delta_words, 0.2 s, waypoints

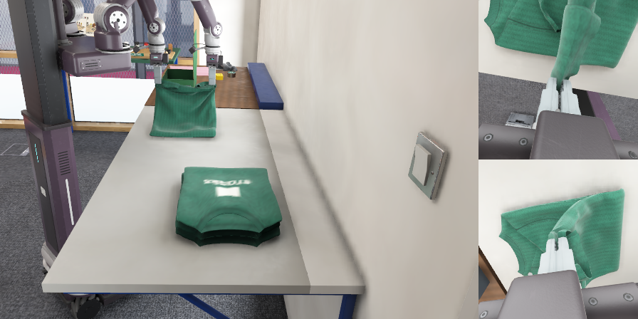R -99 428 1754, 0 100 0, 4 0 -100, 3. L -332 430 1742, 0 100 0, 5 0 -100, 7. Base. Camera 632, 2 41 91, 100 -5 0

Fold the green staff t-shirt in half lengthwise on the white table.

R left 4 down 25 away 24 tipaway 0 open 2 L left 3 down 26 away 23 tipaway 0 B501501500
